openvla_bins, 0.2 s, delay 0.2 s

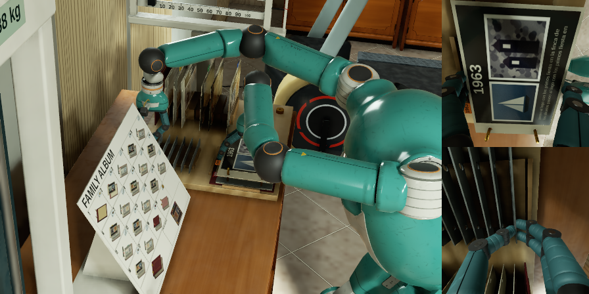R -195 -32 2037, -5 85 53, -98 -13 12, 0, tips 0 -7 145, 12 7 146, -12 7 146. L 81 32 1966, -5 82 56, 98 14 -12, 126, tips 0 82 141, 12 -83 141, -12 -83 141. Base. Camera 1104, 5 -85 -53

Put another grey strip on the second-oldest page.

128 128 128 128 128 128 0 128 128 128 128 128 128 128 128 128 128 128 128 128 128 128 255 128 136 124 128 121 125 128 120 124 128 128 128
